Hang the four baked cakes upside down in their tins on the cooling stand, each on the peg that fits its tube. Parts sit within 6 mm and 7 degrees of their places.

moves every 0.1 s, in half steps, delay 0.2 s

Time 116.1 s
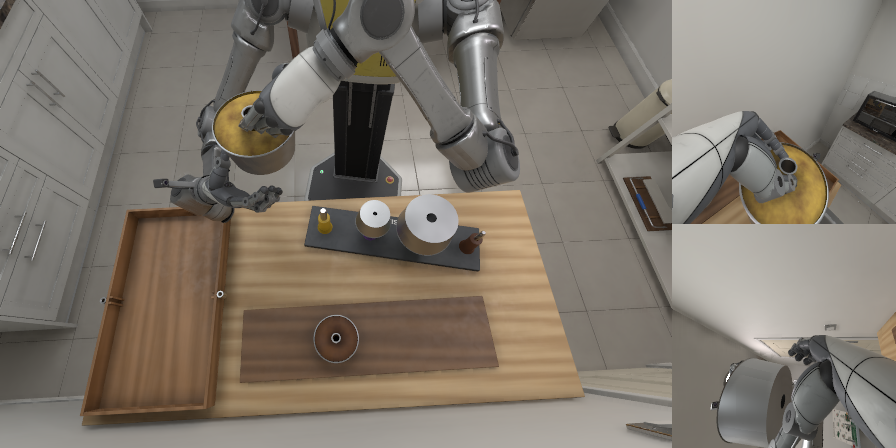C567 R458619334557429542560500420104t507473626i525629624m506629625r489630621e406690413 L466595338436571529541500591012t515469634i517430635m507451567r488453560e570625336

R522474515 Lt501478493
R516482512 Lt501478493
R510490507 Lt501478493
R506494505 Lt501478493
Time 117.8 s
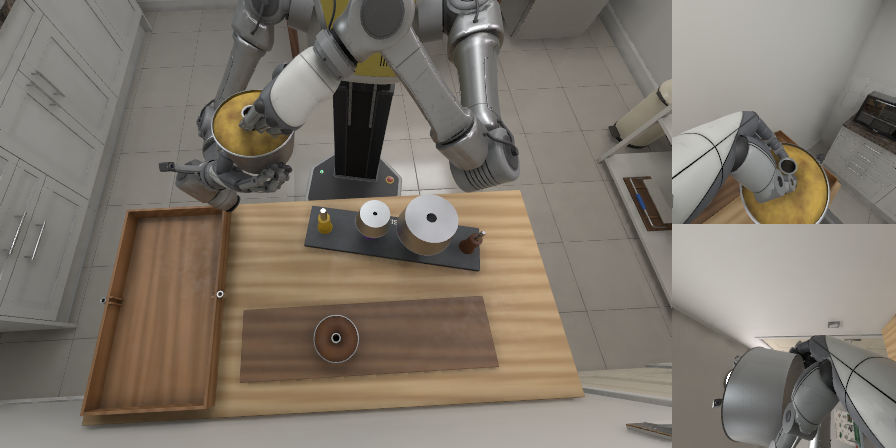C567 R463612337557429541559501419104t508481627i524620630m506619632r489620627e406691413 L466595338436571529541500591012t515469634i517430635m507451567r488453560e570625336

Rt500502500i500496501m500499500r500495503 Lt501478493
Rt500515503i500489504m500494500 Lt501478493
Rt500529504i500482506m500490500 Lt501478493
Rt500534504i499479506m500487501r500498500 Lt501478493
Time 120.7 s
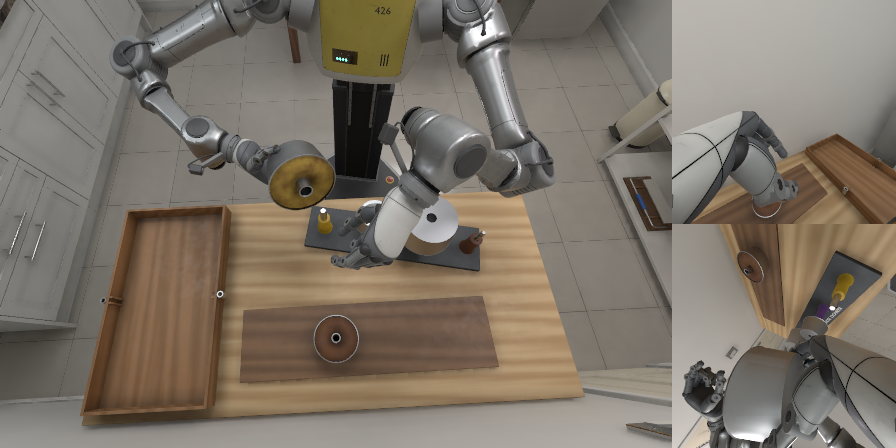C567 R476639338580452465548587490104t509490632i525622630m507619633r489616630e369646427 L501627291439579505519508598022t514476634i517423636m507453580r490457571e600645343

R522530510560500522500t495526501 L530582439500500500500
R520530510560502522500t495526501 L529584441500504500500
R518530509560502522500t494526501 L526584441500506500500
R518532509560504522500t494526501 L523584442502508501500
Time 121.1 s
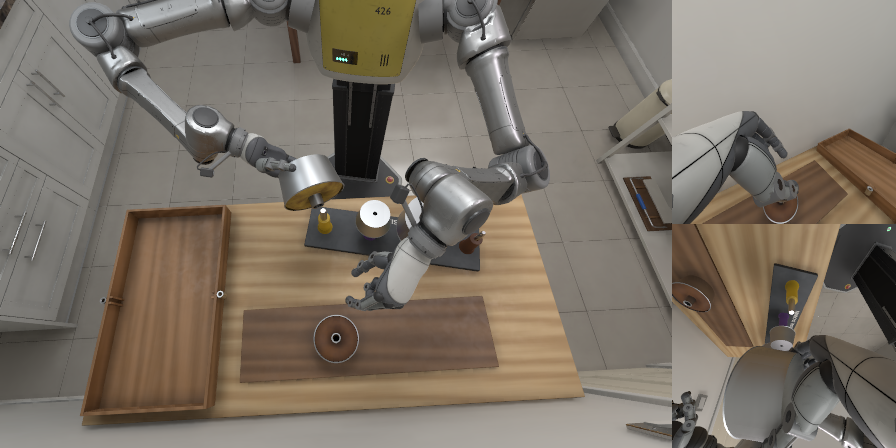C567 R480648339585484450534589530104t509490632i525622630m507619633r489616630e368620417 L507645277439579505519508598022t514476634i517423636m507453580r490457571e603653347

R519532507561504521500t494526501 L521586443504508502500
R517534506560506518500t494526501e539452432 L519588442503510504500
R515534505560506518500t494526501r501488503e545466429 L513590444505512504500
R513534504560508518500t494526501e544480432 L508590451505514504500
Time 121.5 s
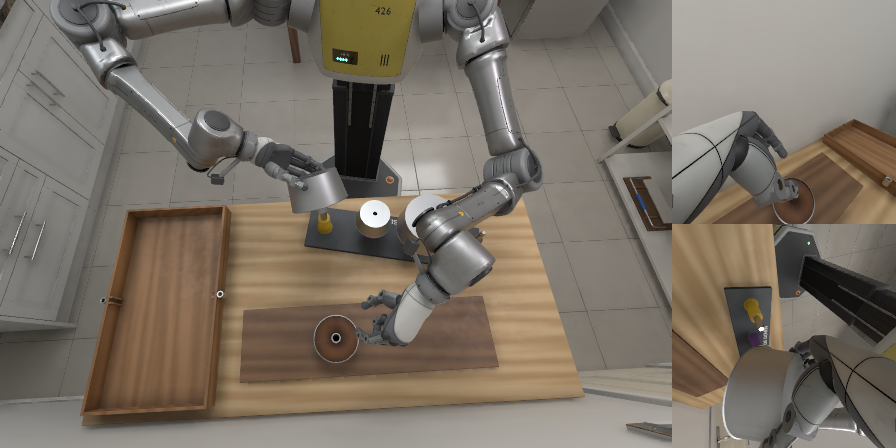C567 R483657340583521449523571567104t509490632i525622630m507619633r489616630e373605405 L512664264439579511526506596022t514476634i517423636m507453580r490457571e603658349

R512536503561508516500t494525501e546490433 L500590458505516503500
R508536502561508516500t493525501r500487503 L491588467505516503500
R507534499559508515500t493525501 L484578479505516504500
R507530499552508512500t493525501 L479564492505516504500
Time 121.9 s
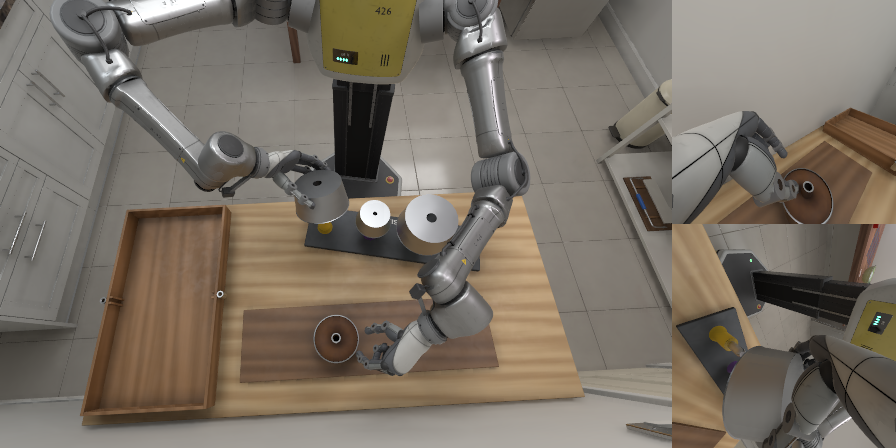C567 R485667341576552462520537591104t509490632i526621630m507619633r490616631e382599392 L513685254439576522537503593022t514476634i517423636m507453580r490457571e595658347

R504526500540508508500t493525501 L480544506505514503500
R504522502529506505500t493525501i498474506 L483526512504510502500
R503514504516502503500t493525501m500482502 L490512511500506500500
R502508505t493525501 L496502509
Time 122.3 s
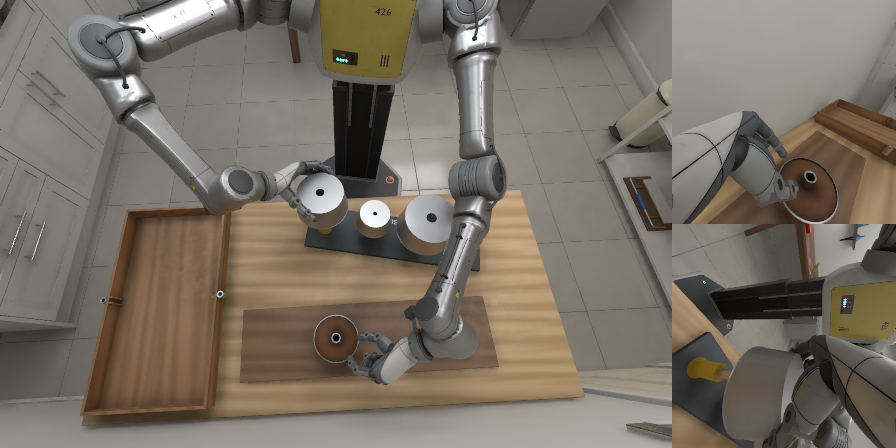C567 R486675341569569480523505597104t509490632i525621630m507619633r489616631e391601381 L509698252439573532547500588022t514476634i517423636m507453580r490457571e579654343

R501502503500502500500t493525501 L501496507500500500500
R501500503500502500500t493525501
Rt492524501r501487503 L501496507
Rt492524501
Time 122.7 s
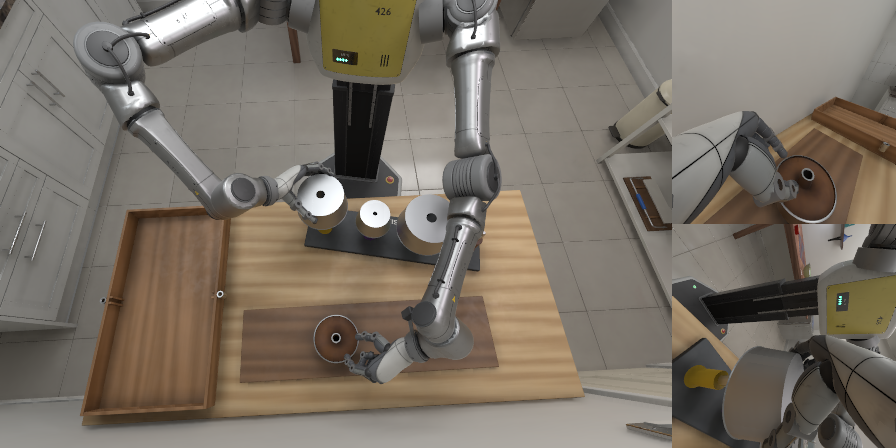C567 R486677341568571483525500597104t509490632i525621630m507619633r489616631e393603379 L508699253440572534549500587022t514476634i517423636m507453580r490457571e575652342

Rt492524501m500481502
Rt492524501
Rt492524501m500482502
Rt492524501
Rt492524501
Rt492524501
Rt492524501 L502494510
R499496502t492524501r500487503
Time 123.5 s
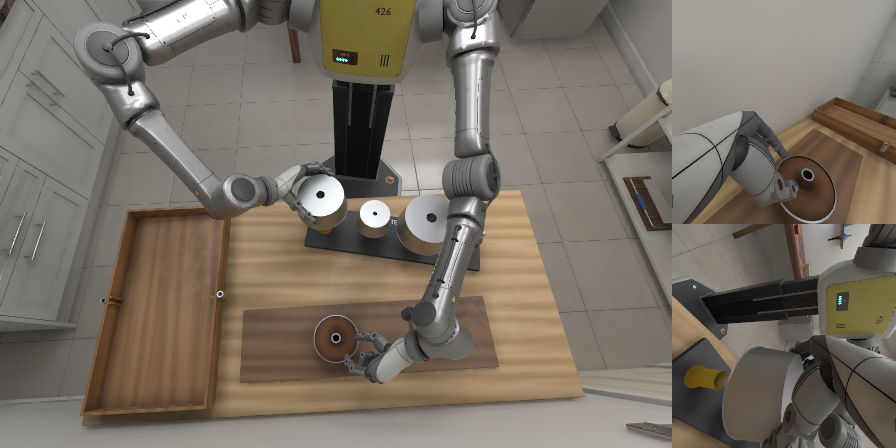C567 R486677341568571483524500597104t509490632i525621630m507619633r490616631e393603379 L508699253440573534549500587022t514476634i517423636m507453580r490457571e575652342

Rt492524501
Rt493524501
Rt493524501 L501496507
Rt493524501 Lt500499500
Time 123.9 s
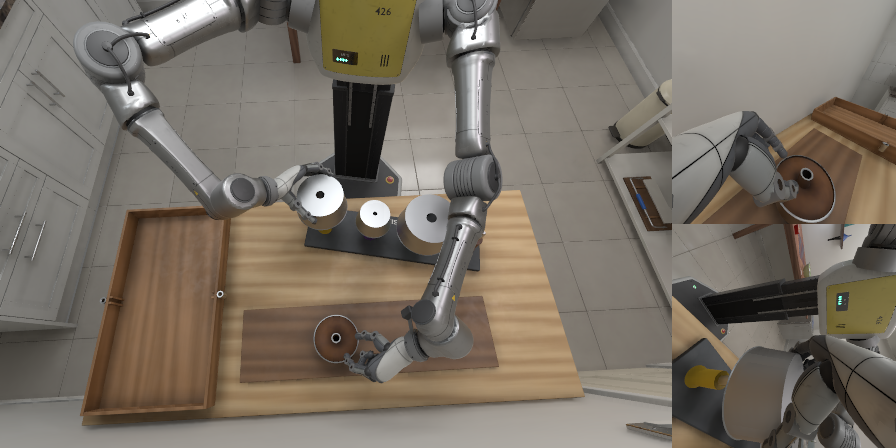C567 R486677341568571483524500597104t509490632i525621630m507619633r489616631e393603379 L508699253440573533549500587022t514476634i517423636m507453580r490457571e576653342

R503498504t493524501m500481502 L501496507t500497500i500503500
R504500506497500501500t493524501 L498498508t500493499i500507499m500500498r500500498
R504502506496500503500t493524501 L496500509t500499500i499501500m499500500r499500500
R503502508496500503500t493524501 L495502511
R504502506t493524501r501486503 L495504511m500500501r500500501
R503506504499500502500t493524501 L495504511
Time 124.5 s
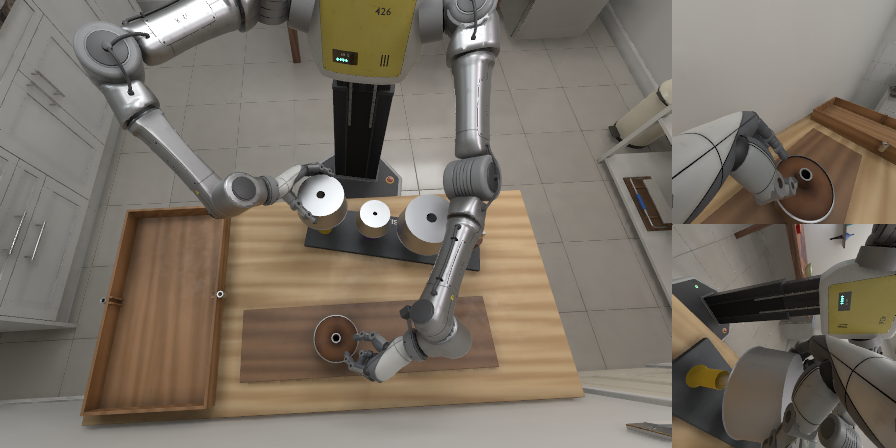C567 R486677342567572482524502597104t509490632i525621630m507619633r489616631e393603379 L507700254440572534549500587016t515472634i517427635m507453579r489457570e576653343

R501508503t493524501 L493504510t500501500i500499500
R501508503t493524501 L493504510
R501508503t493524501 L492504512
R501508503t493524501 L494504513
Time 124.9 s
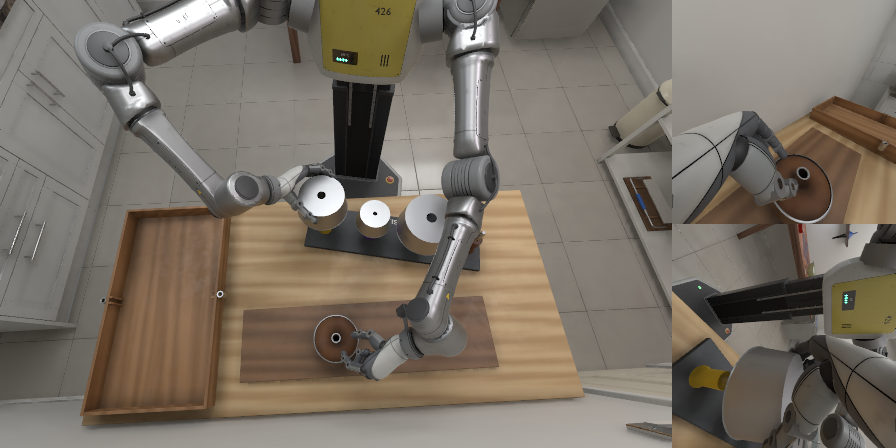C567 R486679342567572481524503597104t509490632i526621630m507619633r490616631e393604379 L505701254440573533549500587020t514474634i516424636m507453580r489457571e575654343

R501508503t493524501r500486503 L495504511
R501508503t493524501 L496504509
R501510503t493524501 L493504510
R501510503t493524501i498474506 L493504510
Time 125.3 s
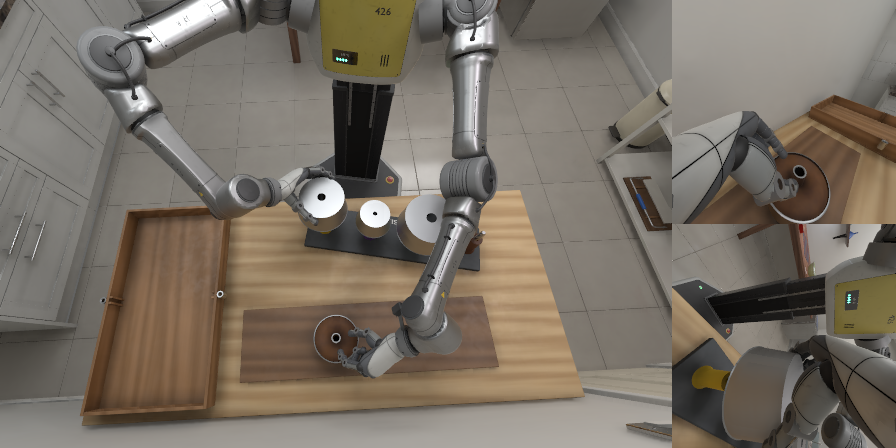C567 R486682342567572481524503597104t509490632i526621630m507619633r490616631e393605378 L504703255440573533549500587020t514475634i516424636m507453580r489457571e575656344

R501508503t493524501 L495504511
R501506503t493524501 L496502509
R501508503t494524501 L496502509
R501508503t494524501 L495504511
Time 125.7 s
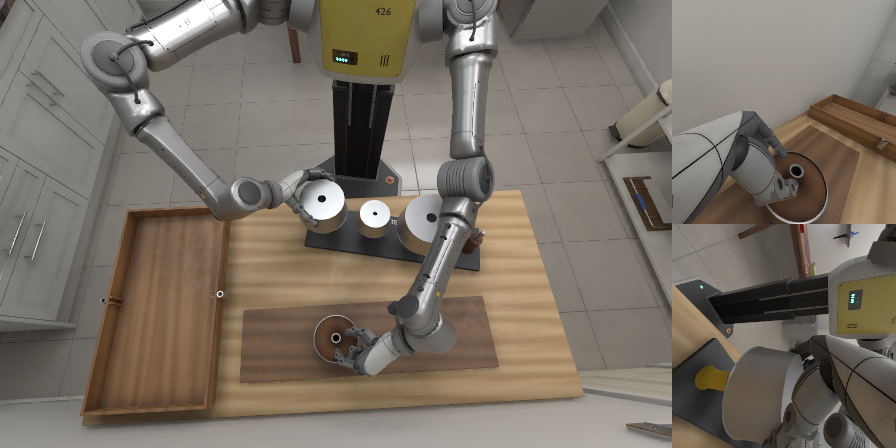C567 R486684342567572481524503597104t509489632i525621630m507619633r489616631e393607378 L502705256440572534549500587020t514475634i516424636m507453580r489457571e574657344

R501508503t494524501 L495506511
R501508503t494524501e508502493 L493504510
R501510503t494525501 L493504510
R501508503t494525501 L495504511
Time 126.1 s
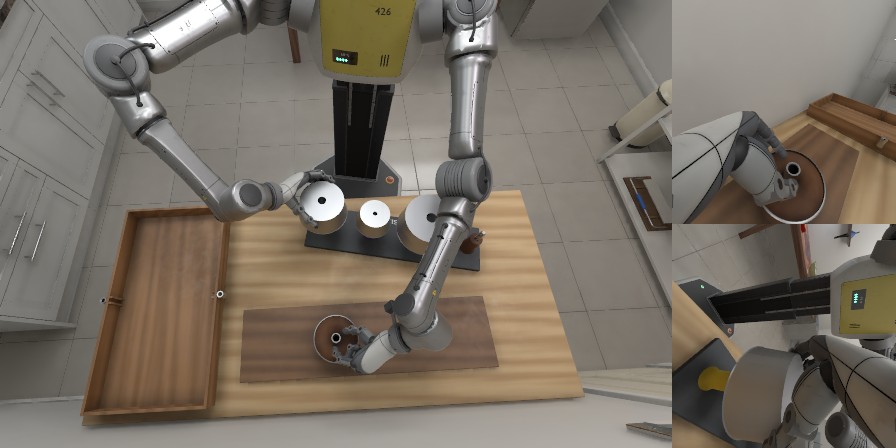C567 R486687342567572481524503597104t509490632i525621630m507619633r489616631e394608378 L500706257440573534549500587020t514475634i516424636m507453580r489457571e573658345

R501508503t494525501 L496504509
R503508504t494525501 L495504511
R501508503t494525501 L497502510
R501508503t494525501 L500502509
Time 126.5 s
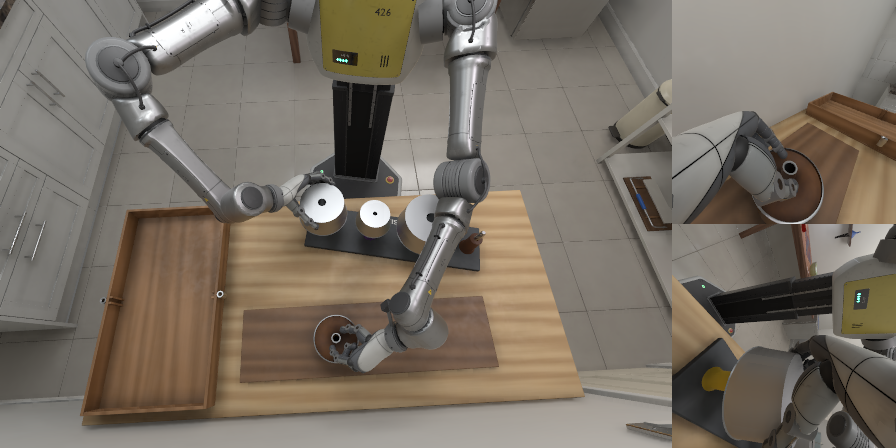C567 R486689342567572481524503597104t509490632i525621630m507619633r489616631e394609377 L499708258440573533549500587020t514475634i516424636m507453580r489457571e572659345

R501508503t494525501
R502508501t494525501
R502508501t494525501m499481502
R501512503t494525501r501486503
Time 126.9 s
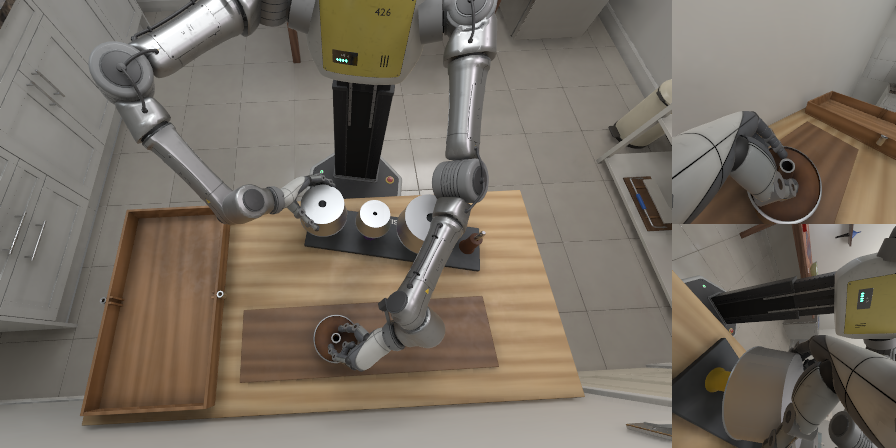C567 R486692342567572481524503597104t509490632i525621630m507619633r489616631e395611377 L498709259440573534549500587020t514475634i516424636m507453580r489457571e572660345

R501512503t494525501
R502498501t494525501m501481502
Rt494525501
Rt494525501
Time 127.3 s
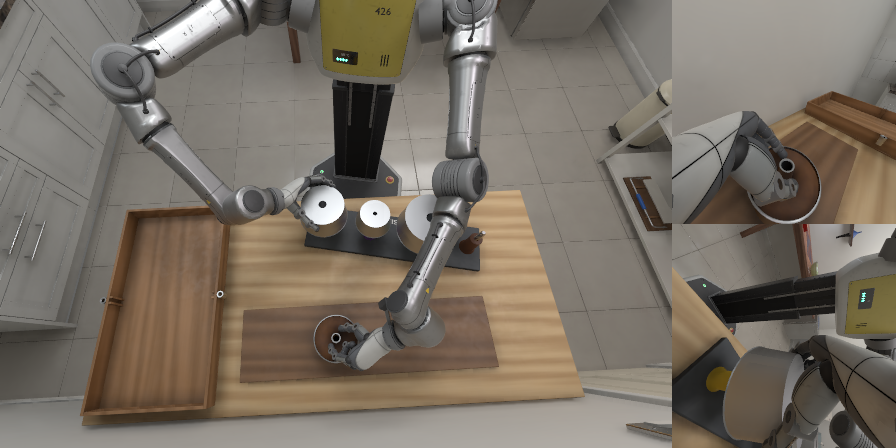C567 R486692342567572481524503597104t509489632i524621630m506619633r488616631e395611376 L498709259440573533549500587020t514475634i516424636m507453580r489457571e572659345

R501500503t494525501
Rt494525501
Rt494525501
Rt495516502i499484505m500488502r501491502 Lt500498500i500503500
R501498503t499504501i500496502m500497501r500498501 L502498505t501495500i500505500
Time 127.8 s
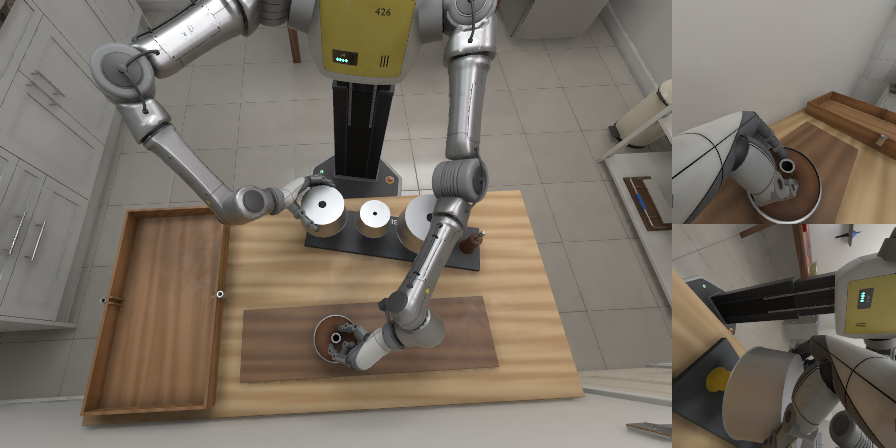C567 R486692342567572481524503597104t509489632i525621630m507619633r489616631e395611377 L498709259440573533549500587020t514475634i516424636m507453580r489457571e572660345

Rt500499500i500501500m500501500r500501500 L503498504i500505500
R503496504i500500499m500500499 Lt501496500i500506500
R503494504t500500499i500500499m500500499r500501499 Lt500496500i500506500
R501490503i500501499m500501499 Li500506500
R498486504t500497497i500504497m500504497r500504497 Lt500500499i500502499
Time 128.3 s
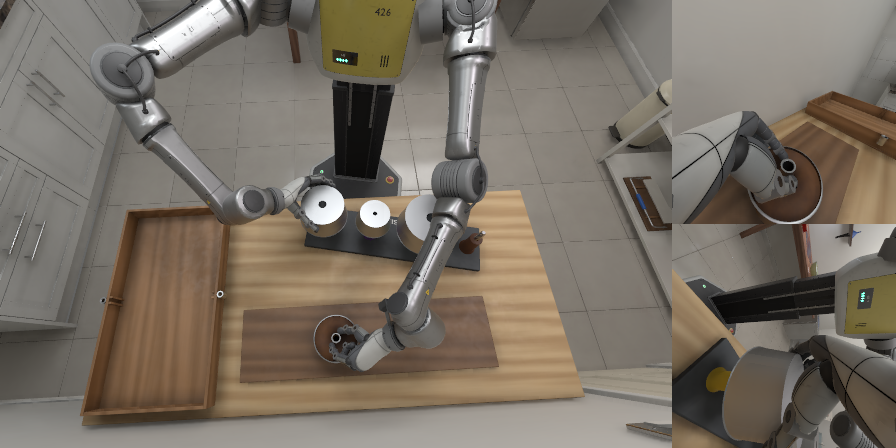C567 R486692342567572481524503597104t508486631i525623630m507620633r489617631e395611377 L498709258440573533549500587013t515470634i516429636m507453580r489457571e571659345

R496476505t499490496i500507495m500507495r500507495 Lt500492498i501509497m500500499r500500499
R494468504t498487495i500508493m500508493r500511492 Lt501484495i503516494m500500496r500500497
R494464504i500505496r500509493 Lt502480494i503519493
R496468505i500501499 Lt501480494r500500497
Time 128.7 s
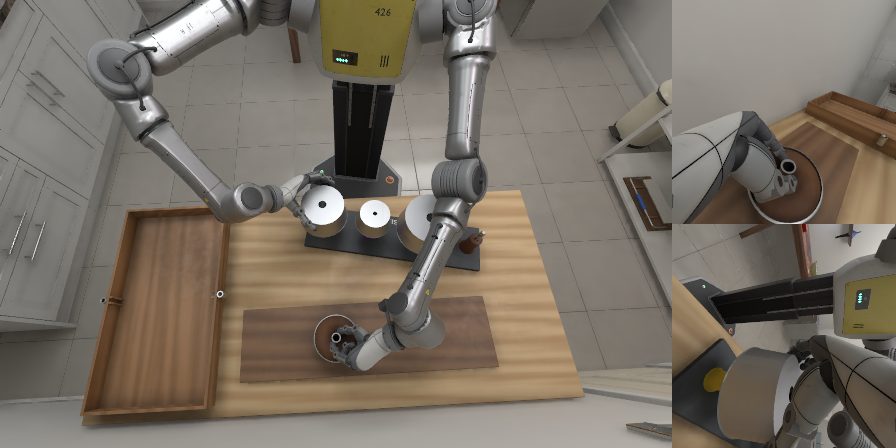C567 R486689342567572481524503597104t508483628i525626627m507624630r489621628e394609378 L498709258440573533549500587011t515469634i516433635m507453580r489457571e571659345

R497478505t500497499i500498502 Lt501481494m500500497r500500497
R500488504 Lt501481494m500500497r500500497
R501494503 Lt501481494m500500497r500500497
Lt501481494m500500497r500499497
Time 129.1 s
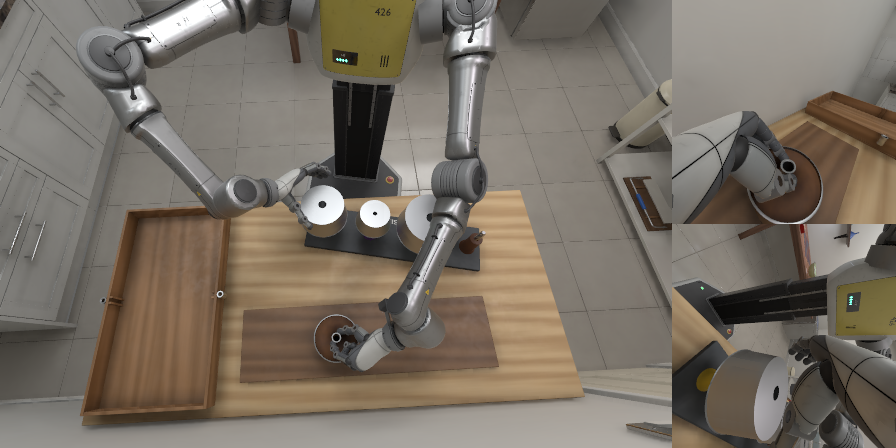C567 R484683343567572481525503597104t507475626i525630623m507629625r489630621e392605379 L498709258440573534549500587009t516468634i517434635m507453576r489456567e571659345

Lt501481494m500500497r500499497
Lt501481494m500500497r500499497
Lt501481494m500500497
Lt501481494m500500497r500499498
Lt501481494m500499498
Lt501481494r500499499
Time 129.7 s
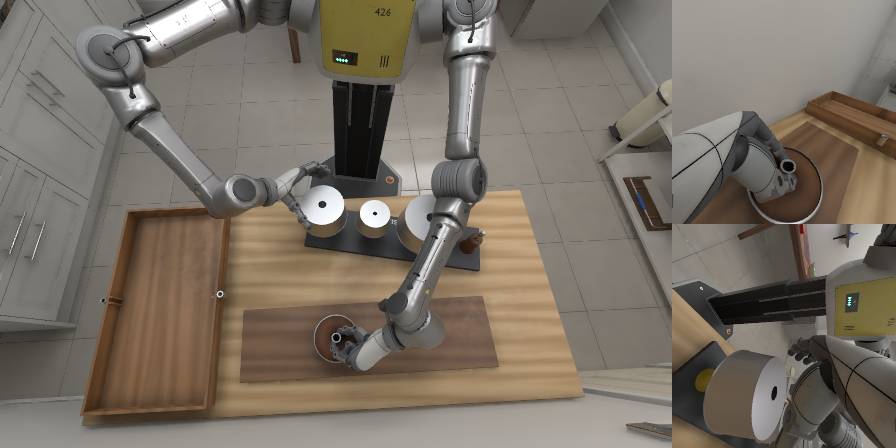C567 R484682343567572481524503597104t507474625i525629625m507629625r489630621e392605380 L498709258440573533549500587009t516468634i517434635m507452570r489455562e571659345

R501500503 Lt501481494m500499499r499499499
Lt501481494
Lt501481494
Rt500501501i500499501m500499501r500498501 Lt501481494
Rt501505501i500495503m500496503r500495504 L502494505t501481494
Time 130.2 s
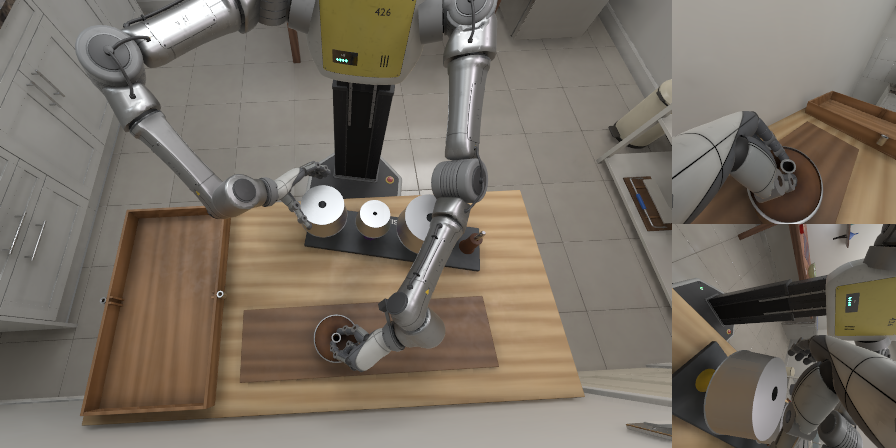C567 R484682343567572481524503597104t507474625i525629625m507629625r489630621e392605380 L498709258440573533549500587010t516468634i517434635m507451568r488454560e571659345

R501494503i500494504m500495504r500494504 L502492505t501481494
R498488504i500494504m500495504r500494504 L502482505t501481494
R496480505t501504502i500496503m500495503r500495503 L503470508t501481494
R493470505496498498500t500502501i500499500m500499500 L502452510t501481494
R491460505490498497500t500508503i500497501m500498500 L501434512t501481494i503518494
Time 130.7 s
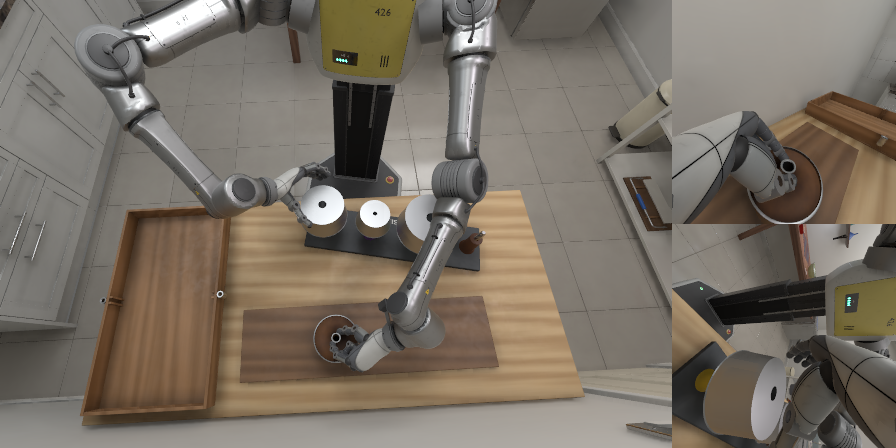C567 R484681343567572481524503597104t508479627i525623628m507625629r489624625e392605380 L498708258440572534549500587010t516468634i517434635m507451568r488454560e572659345

R489456504478498494500t500501500i500498501m500498501 L498416514t501481494
R487458505465496490500i500501500m500500501e469480541 L496406518t501481494
R484460506453494486500t499506501i500497501m500498501 L495400524t501481494
R482458505446494483500t500500501i500500501m500499501 L491398529t501481494
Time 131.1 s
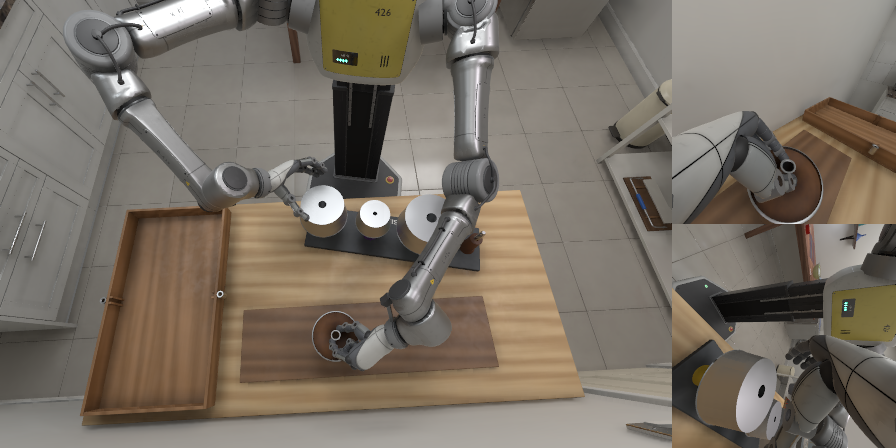C567 R482674343569569476524510597104t508484629i525620630m507622630r489621627e388601385 L497696260440573533549500587010t516468634i517434635m507451567r488454560e579659345

R483460503442494481500t500503501i500498501m500498500 L489400532t501481494
R483462498441496480500t499496499i500502499m500501500 L489402537t501481494e519470489
R485464495441496480500i499500500m500500501 L488404539501502503500t501481494
R486464493442498478500t500498500i500501500m500500501 L489406541t501481494
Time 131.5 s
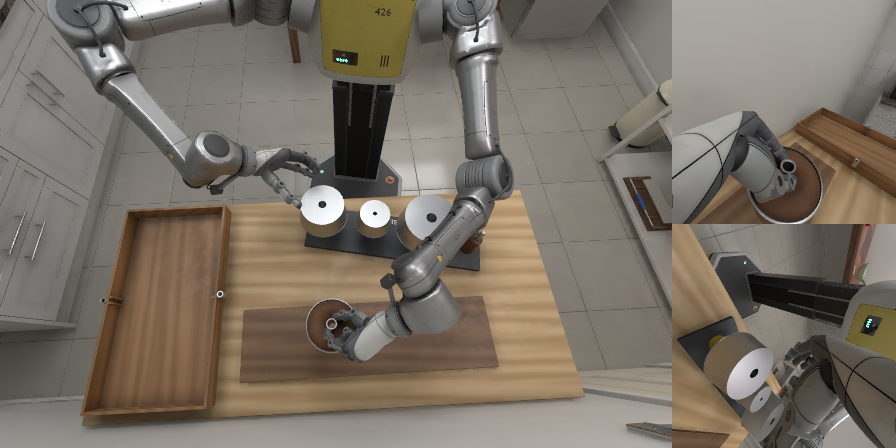C567 R478665342577547457523543587104t508485630i525619631m507620631r489621627e378600399 L495675265440573533548500587010t516468634i517434635m507451567r488454560e585656344

R486464491442498478500 L487406545t501481494
R485466490440500478500 L486406547500502500500t501481494
R484466488440502478500 L483408549t501481494
R485468486441502476500 L484410552t501481494
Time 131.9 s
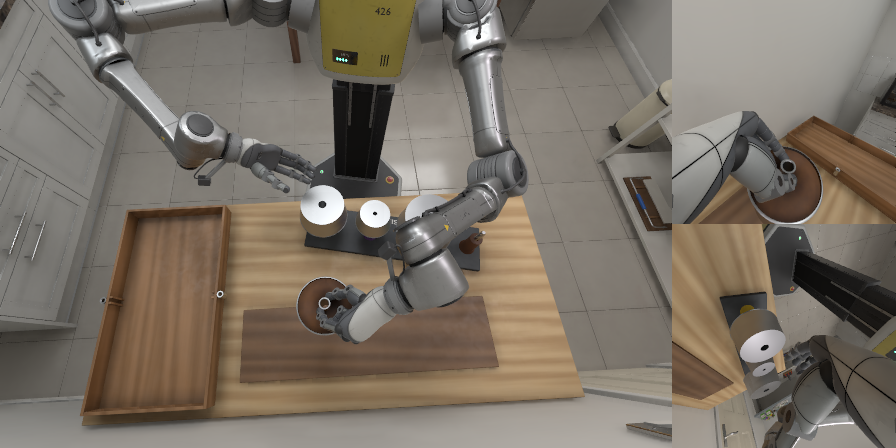C567 R475655340583512446530572562104t508483629i525620631m507620632r489621627e370606413 L492655273440573533549501587010t516468634i517434635m507451567r488454560e590650343

R485468484441504476500 L483412554t501481494
R487468481440506478500 L485414555502502501500t501481494
R487468481440508478500e508622529 L484414557t501481494
R485470480440508478500e520634523 L483416558t501481494
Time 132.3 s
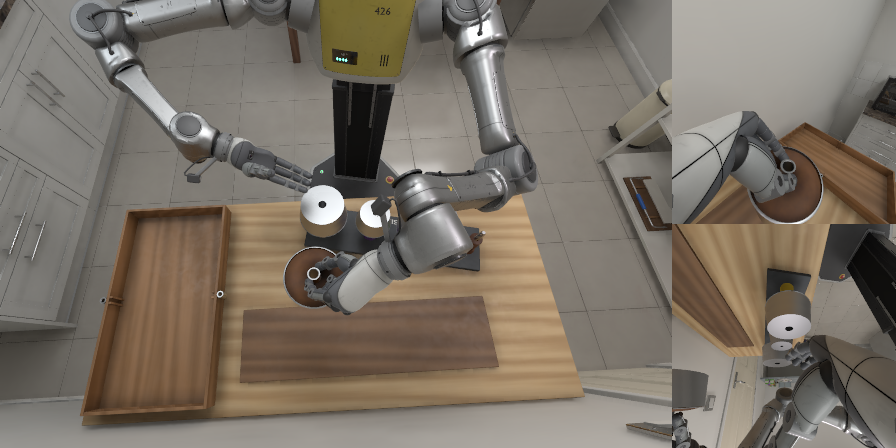C567 R471647336581474448545585526104t508483629i525620631m507620632r489621627e366622424 L488636284440573533549501587010t516468634i517434635m507451567r488454560e590644341

R484470479440510478500e533640514 L481418562t501481494
R484468477440510478500 L480420564500502500500t501481494
R484466477439512479500 L480422568t501481494
R484464479437512479500 L480424570t501481494
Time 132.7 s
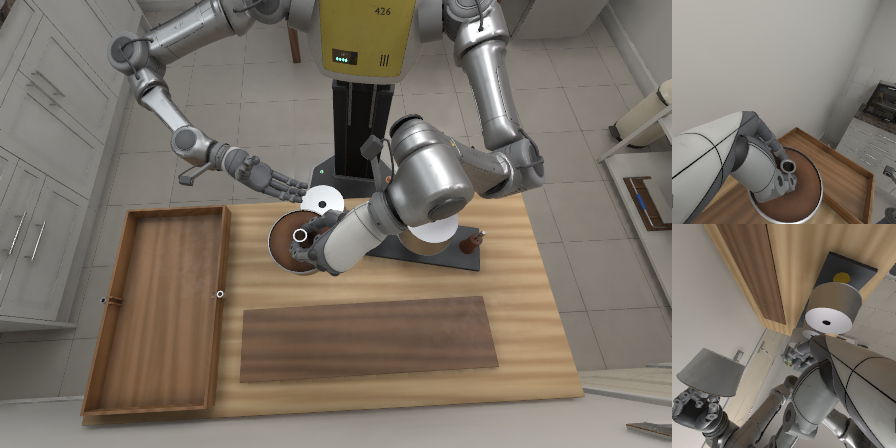C567 R467639332572442463558580486104t508483629i525620631m507620632r489621627e369648429 L483618296440573534549500587010t516468634i517434635m507451567r488454560e589636338

R485464481436512480500 L479428572t501481494
R487462481437512483500 L478432574t501481494e483454494
R490460484438512486500 L479440576t501481494
R493456488438512486500 L480450575t501481494
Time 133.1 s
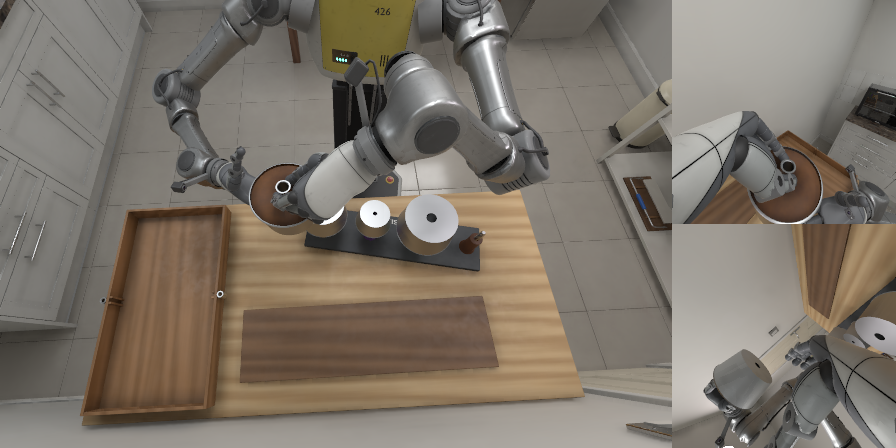C567 R462631328560421490565556449104t508483629i525620631m507620632r489621627e383674427 L478603311440573534550500587010t516468634i517434635m507451567r488454560e585627336

R499460493440512487500e576546439 L480464568502502501500t501481494
R505466498447510490500 L482478560t501481494
R508474502460508492500 L486488547t501481494
R509480504474506494500 L492494534t501481494
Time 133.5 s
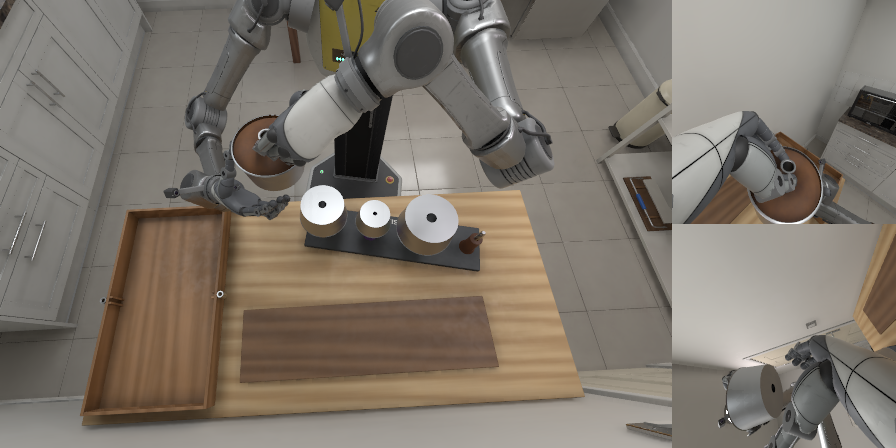C567 R459622327553418522563520425104t508483629i525620631m507620632r489621627e399687417 L473592326440573534550500587010t516468634i517434635m507451567r488454560e580618335

R508488506486502498500 L499496521t501481494
R505492504 L501496512t501481494
L502498505t501481494
Lt501481494
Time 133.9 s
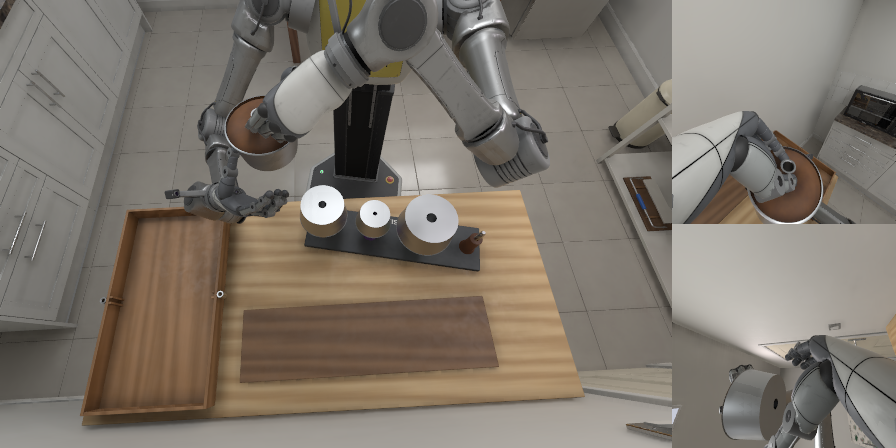C567 R460619327550422538560500420104t508483629i525620631m507620632r489621627e407690410 L470591333441573535550500586010t516468634i517434635m507451567r488454560e578617335

Lt501481494
Lt501481494
Lt501481494
Lt501481494
Lt501481494
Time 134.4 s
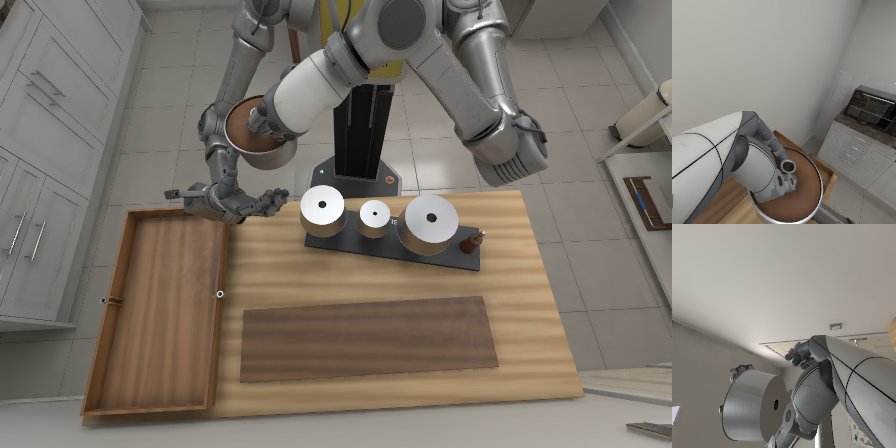C567 R460618327550422538560500420104t508483629i525620631m507620632r489621627e407690410 L470591333441572535550500586010t516468634i517434635m507451567r488454560e578617335

L503498499t501481494
Lt501481494
Lt501481494
Lt501481494
Lt501481494
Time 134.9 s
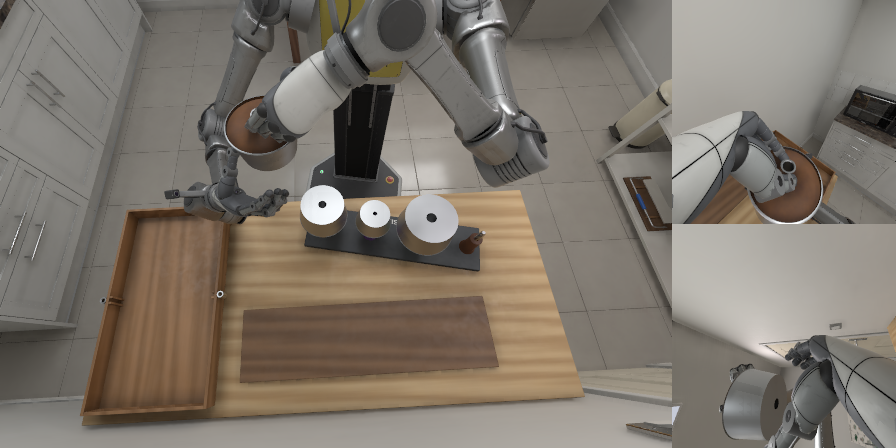C567 R460618327550422538560500420104t508483629i525620631m507620632r489621627e407690410 L470591333441572535551500586010t516468634i517434635m507451567r488454560e578617335

R505496504 Lt501481494
R508490506 Lt501481494
R513482511 Lt501481494
R519470516 Lt501481494
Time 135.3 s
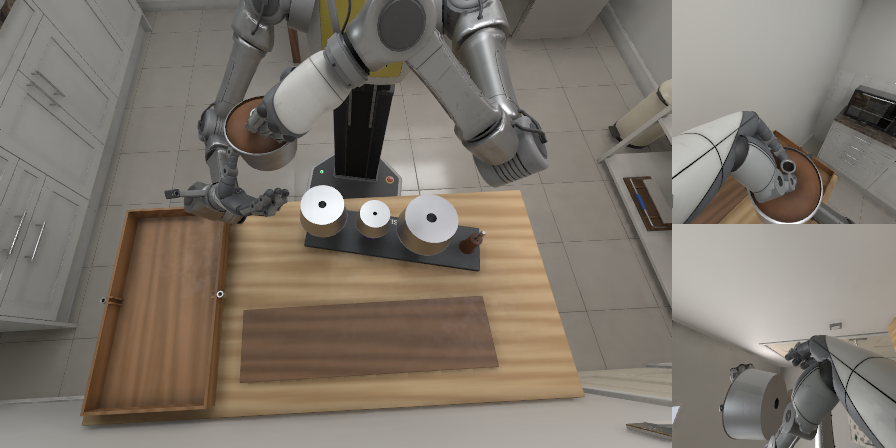C567 R461618328550422538560500420104t508483629i525620631m507620632r489621627e407690410 L470591333441572535551500586010t516468634i517434635m507451567r488454560e578617335

R524464520499502502500 Lt501481494
R528460520 Lt501481494
R526462519 Lt501481494
R523470516 L504498502t501481494
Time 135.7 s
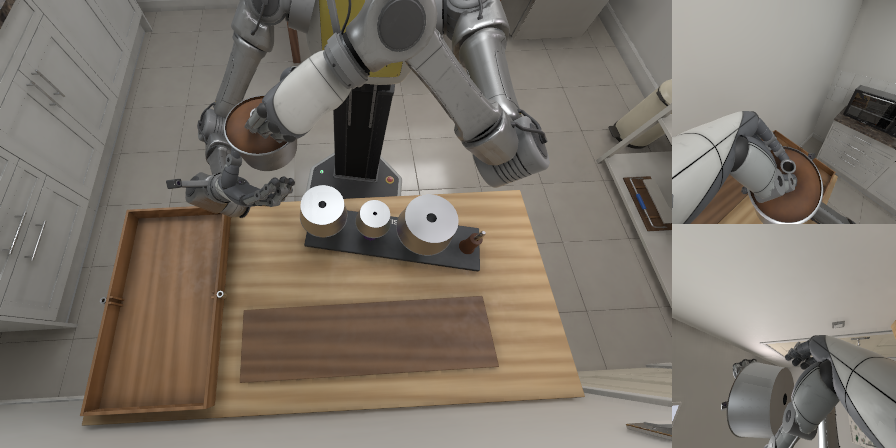C567 R464612331551423538560500420104t508483629i525620631m507620632r489621627e407690410 L470591333441572535551500586010t516468634i517434635m507451567r488454560e578617335

R516478512 Lt501481494
R511486510 Lt501481494
R506492505502500501500 Lt501481494
Lt501481494
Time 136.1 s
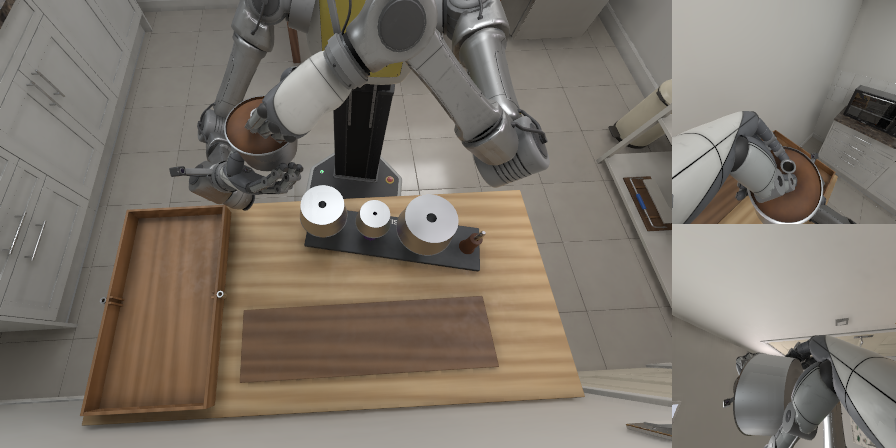C567 R468606333551423538560500420104t508483629i525620631m507620632r489621627e407689409 L470591333441572535551500586010t516468634i517434635m507451567r488454560e578617335

Lt501481494
Lt501481494
Lt501481494
Rt500503501i500497501m500497501r500498501 Lt501481494
Rt501505503i500494503m500494503r500495503 Lt501481494
Ri500495503 Lt501481494
Rt500504503i500496503m500495503r500495503 Lt501481494
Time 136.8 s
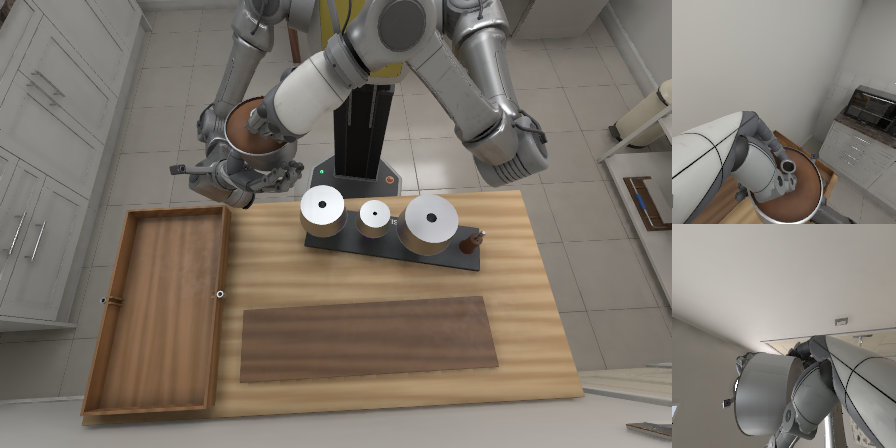C567 R468606333551423537560501420104t508484630i525618631m507619632r489620628e407689409 L470591333441572535550500586010t516468634i517434635m507451567r488454560e578617335

Rt501505502i500495502m500495501r500495502 Lt501481494
Rt501506502i500494502m500495501r500495501 Lt501481494
Rt500502501i500498501m500495500r500495500 Lt501481494
Rm500495500r500495500 Lt501481494
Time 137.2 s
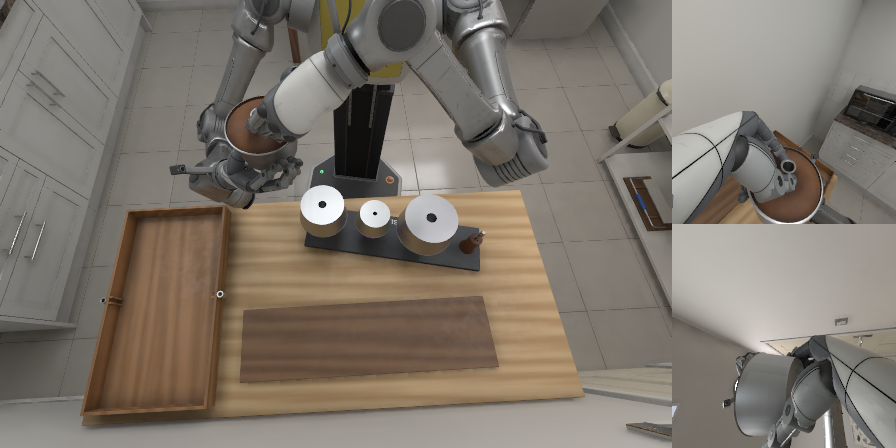C567 R468606333551423537560501420104t508487632i525614634m507612635r489613631e407689409 L470591333441572535551500586010t516468634i517434635m507451567r488454560e578617335

Rm500495500r500495500 Lt501481494
Rt500504501i500498501m500499500 Lt501481494
Rt500517504i499490503m500496501 Lt501481494
Rt500531505i499482505m500492501 Lt501481494
Rt500540503i499477504m500487500 Lt501481494
